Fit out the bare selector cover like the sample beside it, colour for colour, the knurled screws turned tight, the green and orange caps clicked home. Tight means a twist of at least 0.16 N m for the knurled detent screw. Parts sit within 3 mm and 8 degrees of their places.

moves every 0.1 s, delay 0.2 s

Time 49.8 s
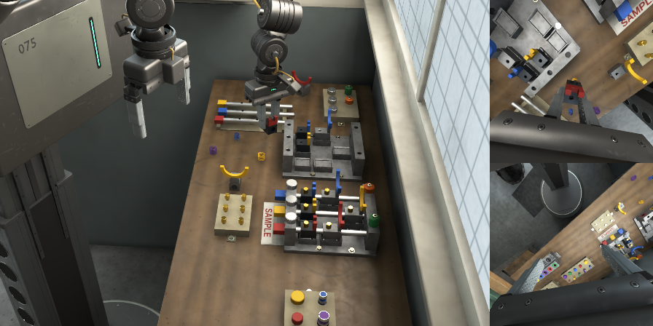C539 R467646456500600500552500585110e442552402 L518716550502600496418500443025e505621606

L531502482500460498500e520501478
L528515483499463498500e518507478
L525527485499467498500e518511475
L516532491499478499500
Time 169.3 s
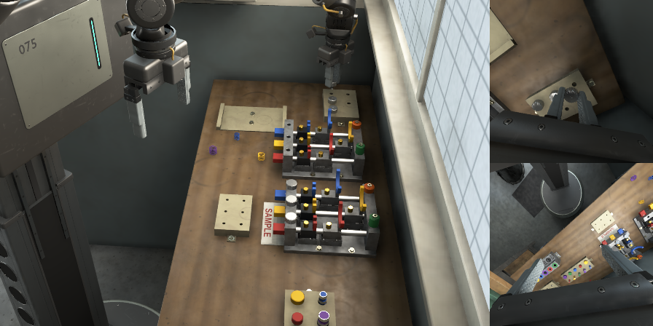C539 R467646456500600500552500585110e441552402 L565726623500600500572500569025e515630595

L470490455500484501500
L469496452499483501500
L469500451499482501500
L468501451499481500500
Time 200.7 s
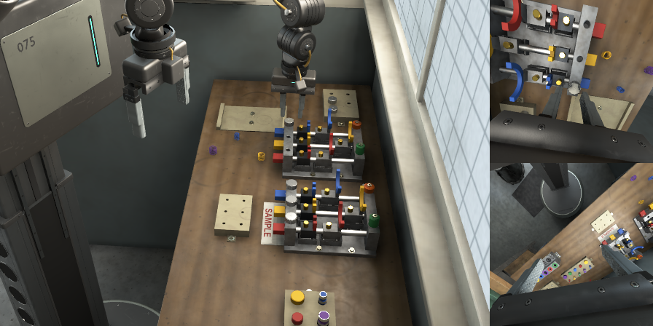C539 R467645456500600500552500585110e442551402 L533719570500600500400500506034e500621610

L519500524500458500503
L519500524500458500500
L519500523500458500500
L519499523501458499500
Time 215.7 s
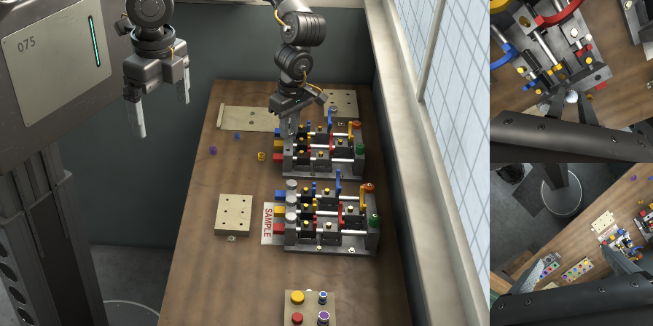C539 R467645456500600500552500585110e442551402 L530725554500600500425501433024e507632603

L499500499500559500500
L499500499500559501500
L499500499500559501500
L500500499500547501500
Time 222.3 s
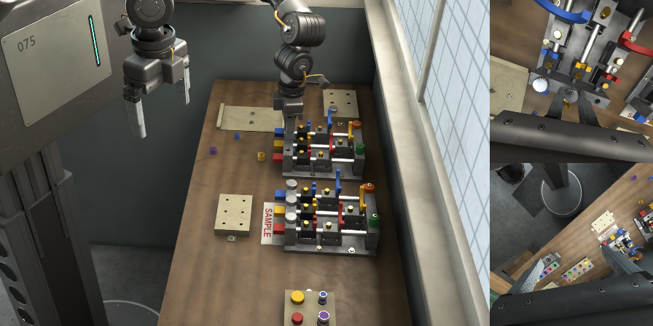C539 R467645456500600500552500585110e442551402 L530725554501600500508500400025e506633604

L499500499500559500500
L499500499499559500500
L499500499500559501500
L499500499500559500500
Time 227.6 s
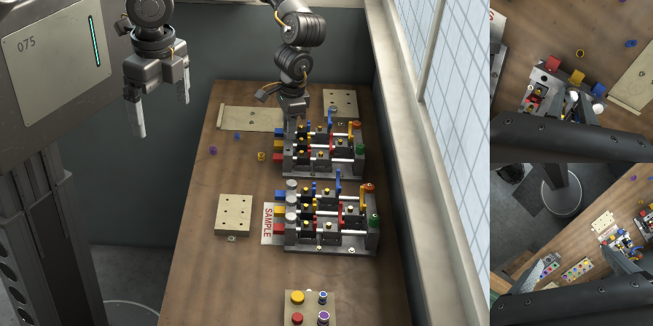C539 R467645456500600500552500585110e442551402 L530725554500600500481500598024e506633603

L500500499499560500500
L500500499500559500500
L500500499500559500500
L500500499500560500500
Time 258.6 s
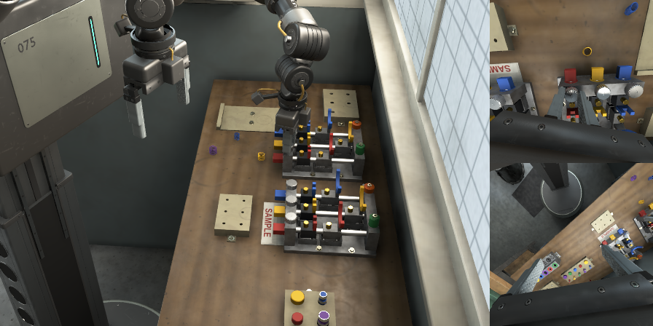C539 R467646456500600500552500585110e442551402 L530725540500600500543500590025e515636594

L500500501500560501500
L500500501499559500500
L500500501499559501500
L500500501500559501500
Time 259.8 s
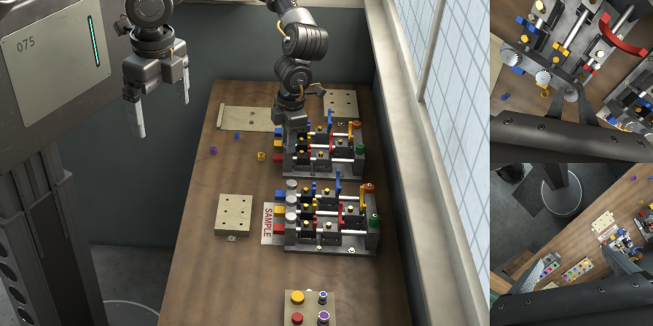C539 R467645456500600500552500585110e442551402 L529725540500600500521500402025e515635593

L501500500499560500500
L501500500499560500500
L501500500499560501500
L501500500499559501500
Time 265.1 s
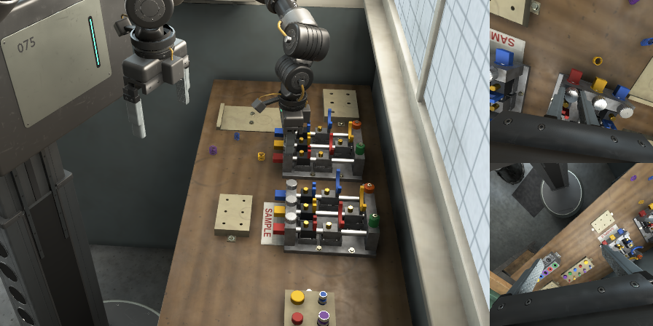C539 R467645456500600500552500585110e442551402 L530725540500600500494500600025e515636594

L500500500500512500500
L500500500500534500500
L500500500500552500500
L500500500499558500500
L500500500499559500500
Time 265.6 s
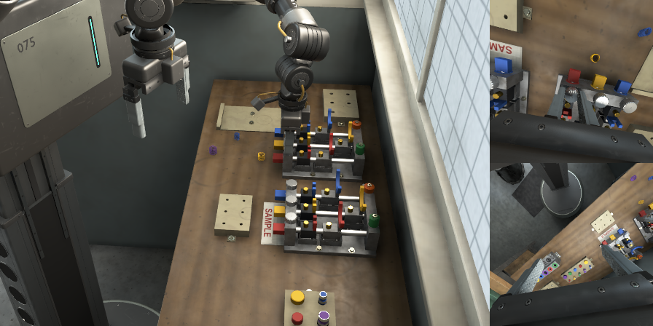C539 R467645456500600500552500585110e442551402 L530725540500600500515500599024e515636594

L500500501499560500500
L500500501500560500500
L500500501500559501500
L500500501500559501500e501497500
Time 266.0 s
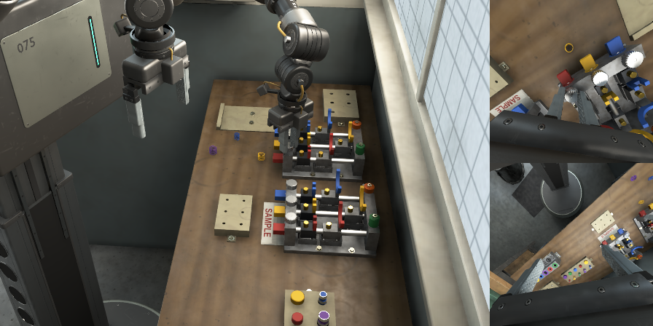C539 R467645456500600500552500585110e442551402 L530726540500600500576500565024e515636594

L500500501500559501500
L500500501499559501500
L501500501499559501500
L501500501500560500500
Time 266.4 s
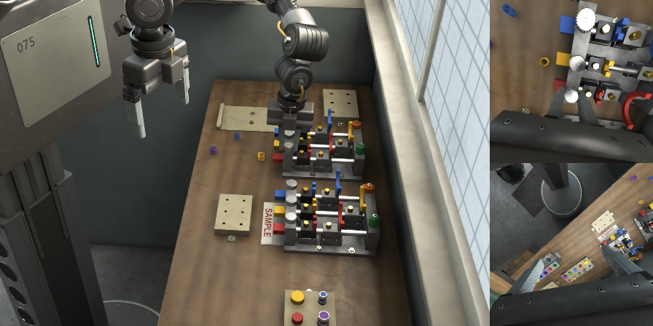C539 R467645456500600500552500585110e442551402 L529726540500600500599500488024e515635593

L501500501500560500500
L501500501500560500500e502496499
L501500501500559500500
L501500501500559500500
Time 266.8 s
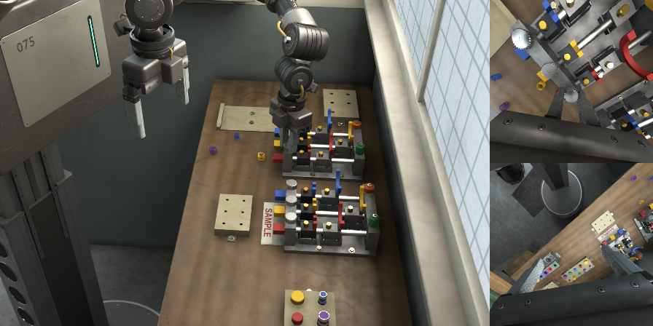C539 R466645456500600500552500585110e442551402 L529726540500600500550500413024e515635594

L501500500499559500500
L501500500499559500500
L501500500499559500500
L501500500499559500500
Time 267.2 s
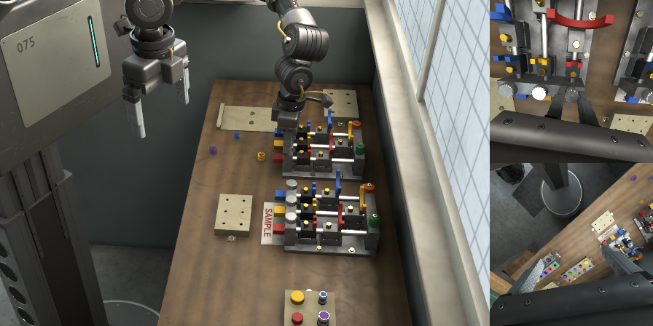C539 R467645456500600500552500585110e442551402 L529726540500600501470500405024e516634593

L501500500499560501500
L501500500499559501500
L501500500499559501500e501496500
L501500500499560500500
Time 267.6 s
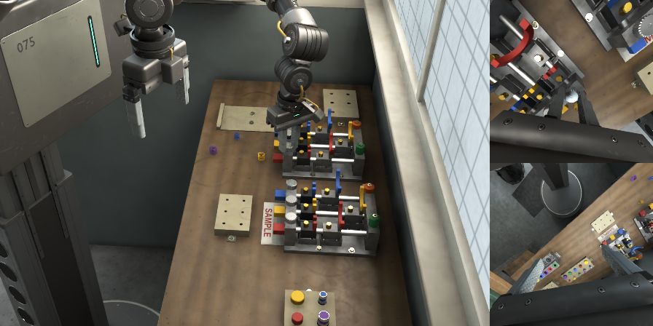C539 R467645456500600500552500585110e442551402 L529726540500600501409500457024e516634593

L500500500499560500500
L500500500500559500500
L500500500500559501500
L500500500500547501500
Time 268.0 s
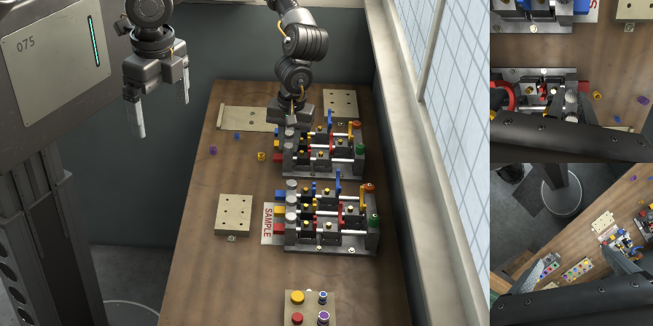C539 R467645456500600500552500585110e442551402 L529726540500600500407500538024e516633593

L500500500500525500500
L500500500500508500500
hold
hold
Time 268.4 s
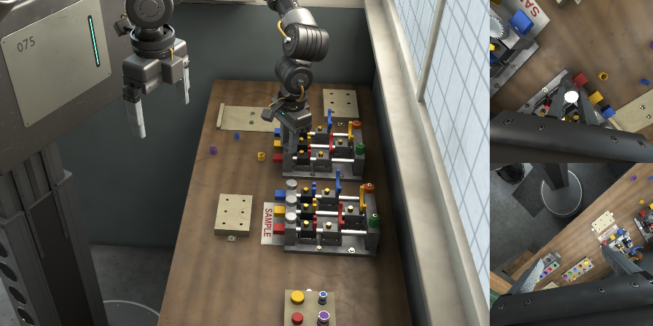C539 R467645456500600500552500585110e442551402 L530726540500600500446500584024e516633593

L500500500500500500510
L500500500500500500508
hold
hold
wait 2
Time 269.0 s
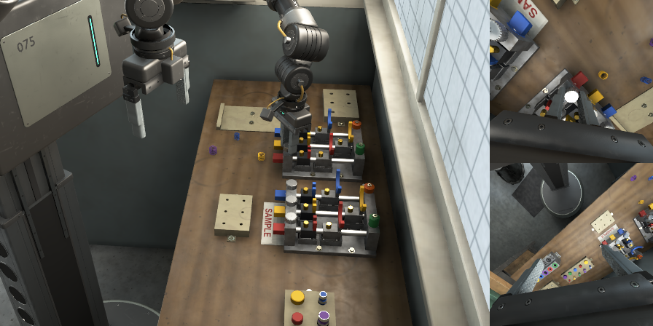C539 R467645456500600500552500585110e442551402 L530726540500600500448500586027e516633593

L500500500500496500500
L500500500500477500500
L500499500500455500500
L499499500501443500500
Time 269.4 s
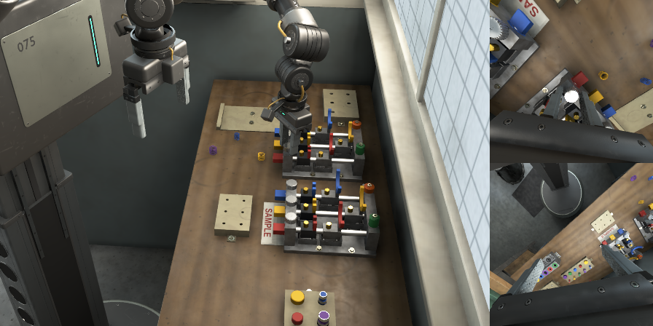C539 R467645456500600500552500585110e442551402 L530726540500600500444500583032e516633593

L499500500501440500500e501499499
L500500499500440500500
L500499499500440499500
L499500500501440500500
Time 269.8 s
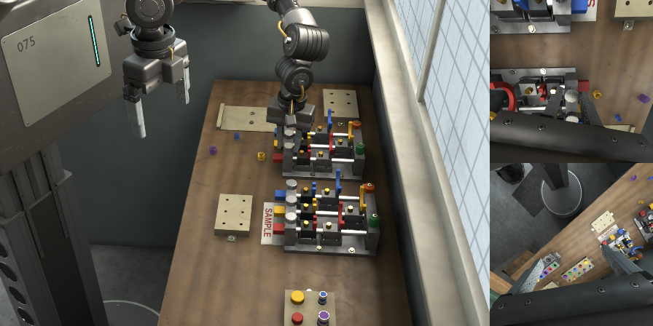C539 R467645456500600500552500585110e442551402 L530726540499600500402499521032e516634593

L500500500501440500500
L500500500501440500500
L500500499501440499500
L500500499500440499500
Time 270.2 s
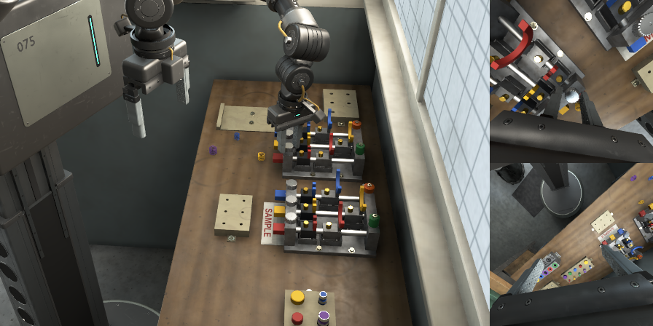C539 R467645456500600500552500585110e442551402 L530726540499600500419500441032e516634593

L500499500500440499500e500498500
L499499500501441500500
L499499500501440500500
L500500499500440500500
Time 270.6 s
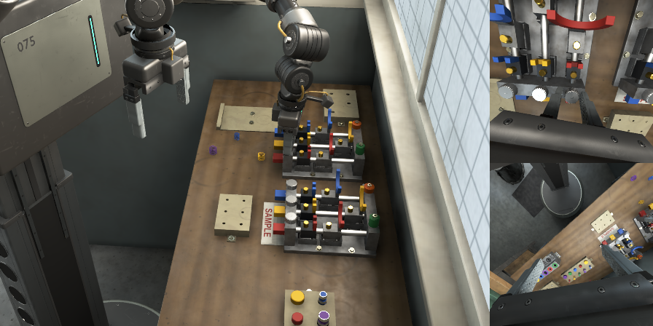C539 R467645456500600500552500585110e442551402 L530726540500600500489500401032e515635594

L500500500500440500500
L500500500501440500500
L499500500501444500467
L500500500501464500500
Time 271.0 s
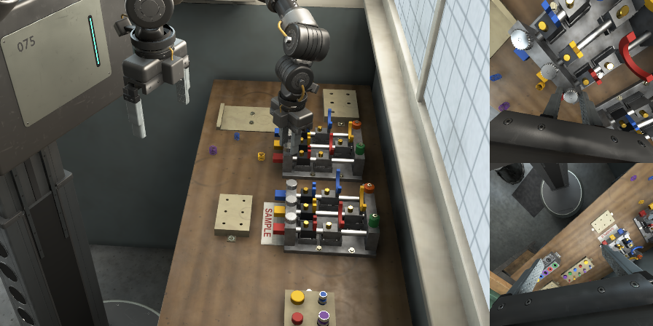C539 R467645456500600500552500585110e442551402 L530726540499600500567500426032e515635594

L500499500500485500500
hold
L500500499500504500500
L500500499500523500500
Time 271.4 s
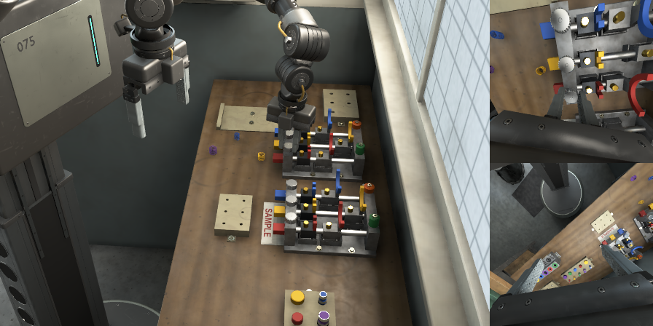C539 R467645456500600500552500585110e442551402 L530726540499600500592501460025e515636594

L500500499500543500500e502496500
L500500499499555500500
L500500500499559500500
L500500500499558500500
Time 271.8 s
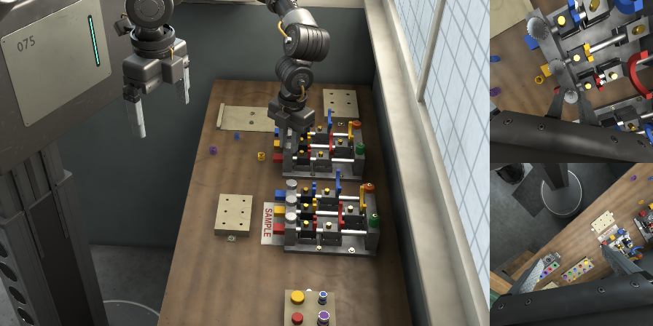C539 R467645456500600500552500585110e442551402 L530726540500600501577501436024e515635593

L499500500499558500500
L499500500499559500500
L499500500499559500500
L499500500499558501500
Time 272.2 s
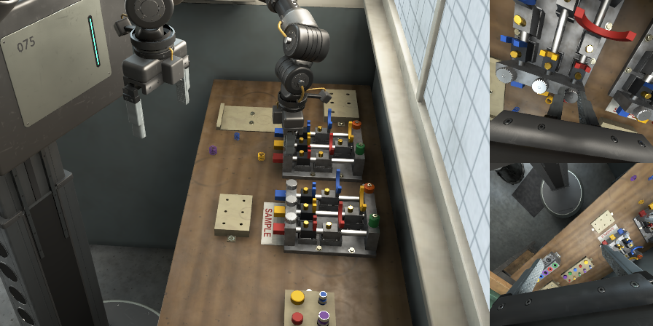C539 R467645456500600500552500585110e442551402 L530726540500600501506501400024e516635593

L500500501499558501500
L500500501499558501500e501496500
L500500501500558500500
L500500501500558500500
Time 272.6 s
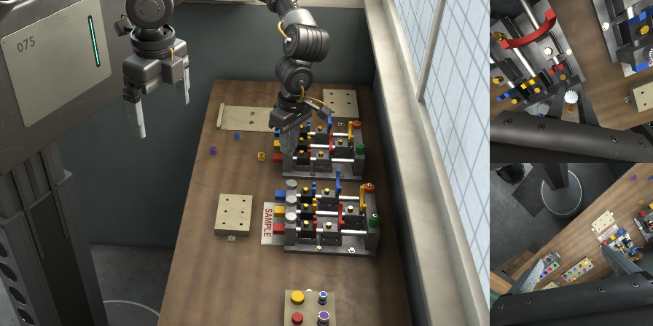C539 R467645456500600500552500585110e442551402 L530726540500600500424500435024e516635593

L500500501500559501500
L500500501500559501500
L501500501499556501500
L500500500499537500500
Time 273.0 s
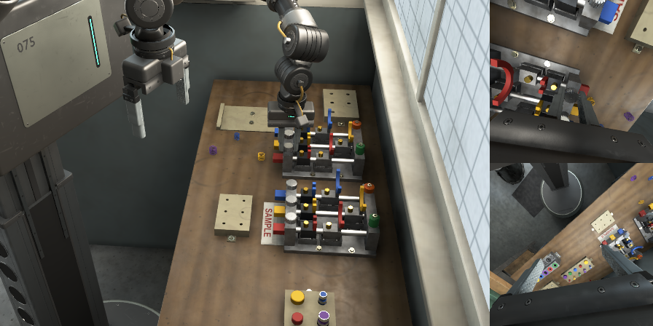C539 R467645456500600500552500585110e442551402 L529726540500600501400500510025e516634593

L500500500
hold
hold
L500500500500501500510
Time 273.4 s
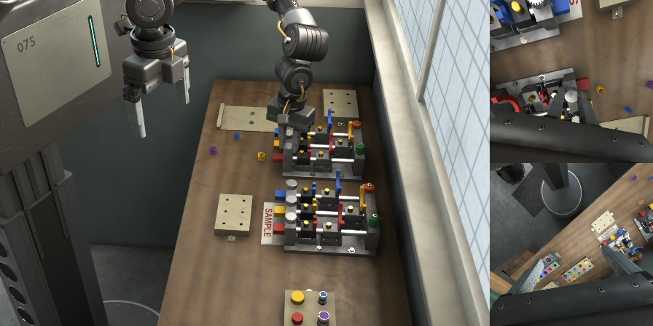C539 R467645456500600500552500585110e442551402 L530726540500600500413500549025e516634593

hold
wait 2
L499498500
L499487502
L497476507500500500506
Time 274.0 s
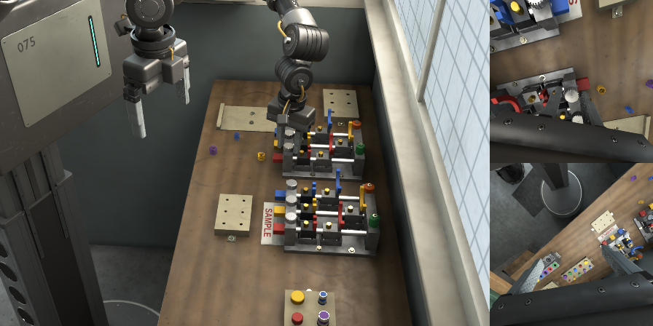C539 R467645456500600500552500585110e442551402 L530726540500600500414500550035e516634593

L492472522
L485476536500500500511
L481480546
L480482549500500500506
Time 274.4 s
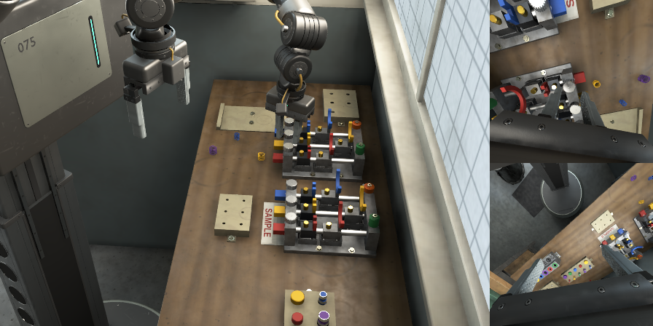C539 R467646456500600500552500585110e442551402 L528719544500600500414500550041e513629598

L480483550
L480484549500500500505
L480484549e453471528
L481484547500500500503
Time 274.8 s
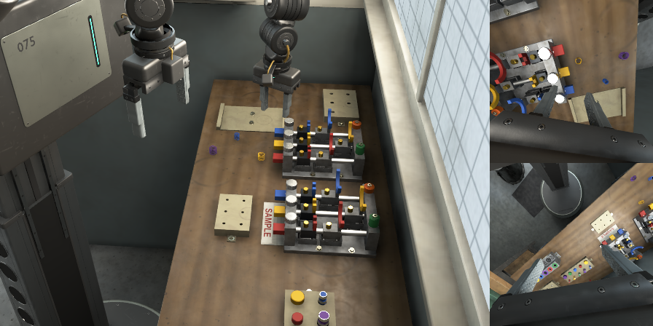C539 R467645456500600500552500585110e442551402 L520711563500600500414500550052e498617612

L483487540
L486490532
L492494518
hold
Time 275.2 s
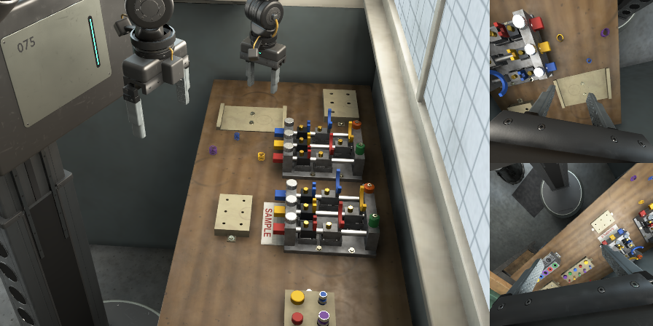C539 R467645456500600500552500585110e442551402 L513706579500600500414500550060e479606622

hold
L501500499
hold
hold
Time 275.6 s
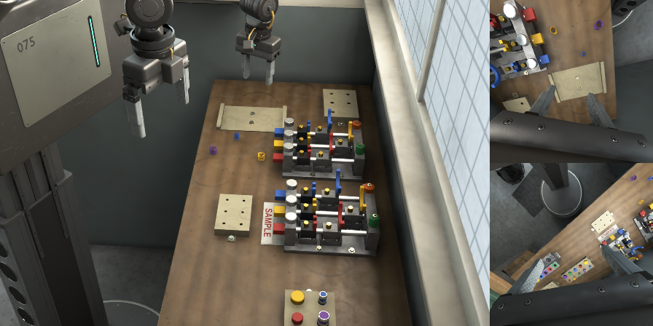C539 R467645456500600500552500585110e442551402 L510704586500600500414500550060e474603623

hold
hold
hold
hold
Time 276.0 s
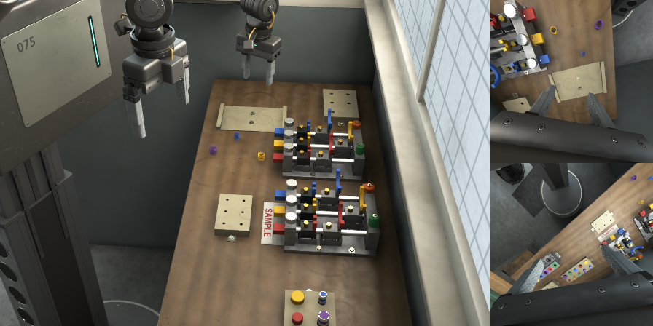C539 R467645456500600500552500585110e442551402 L510704586500600500414500550060e474603623

hold
hold
hold
hold
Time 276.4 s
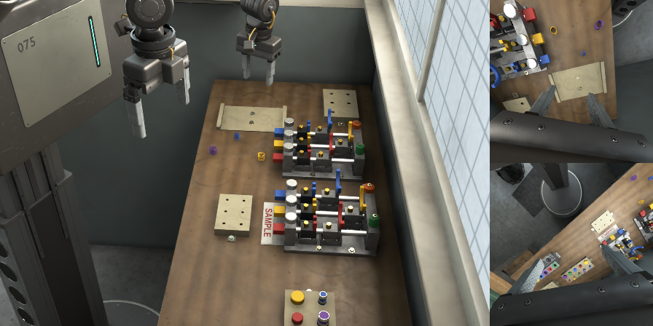C539 R467645456500600500552500585110e442551402 L510704586500600500414500550060e474603623

hold
hold
hold
hold
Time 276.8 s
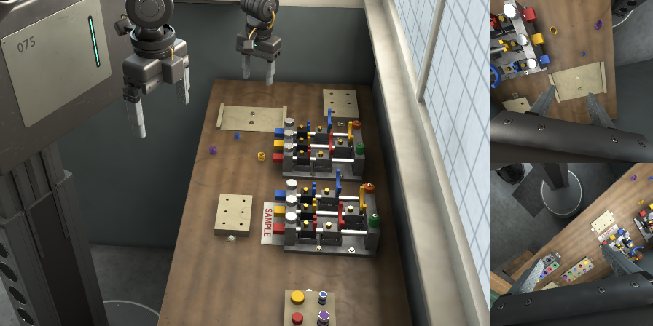C539 R467645456500600500552500585110e442551402 L510704586500600500414500550060e474603623

done
